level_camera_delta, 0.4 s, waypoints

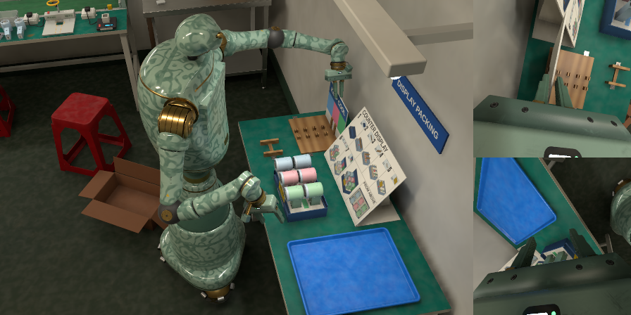R 97 1315 985, 43 90 -2, -86 41 29, 67. L 438 1279 1661, 7 91 -42, -99 0 -16, 14. Base. Camera 1489, -2 71 70, 100 2 0

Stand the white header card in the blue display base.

R500500500 L500512499500500500500 B500500500
